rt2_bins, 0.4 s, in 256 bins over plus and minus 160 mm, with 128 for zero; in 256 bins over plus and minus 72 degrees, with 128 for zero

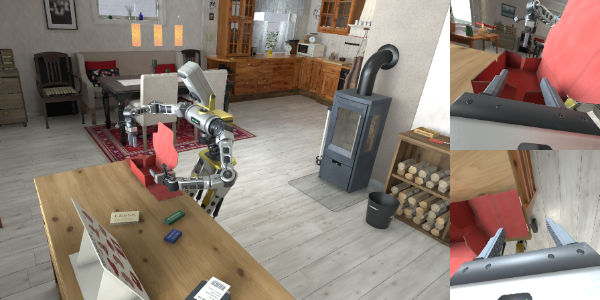R 414 -303 923, 0 19 -98, -1 -98 -19, 85. L 410 105 918, 0 -100 -4, -100 0 0, 68. Base. Camera 1054 1671 1795, -53 -75 -40, -83 55 6

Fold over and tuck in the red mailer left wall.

0 130 100 79 111 128 129 58 128 128 126 128 128 128 95 128 128 128
